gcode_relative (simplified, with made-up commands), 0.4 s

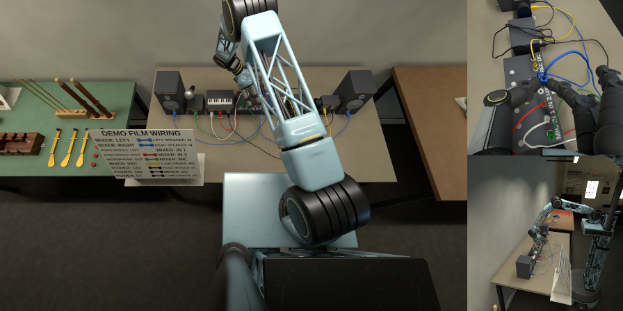R 719 55 177, -19 -69 -70, -96 26 0, 6, tips 0 -19 175, 30 95 176, 0 11 177, -30 94 176. Base. Head 0 69. Camera -4 204 1104, 36 0 -93, 0 -100 0

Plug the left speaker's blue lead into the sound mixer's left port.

G91 G1 X5.5 Y3.6 Z-31.7 A-3.1 B1.3 C3.8 S0.0
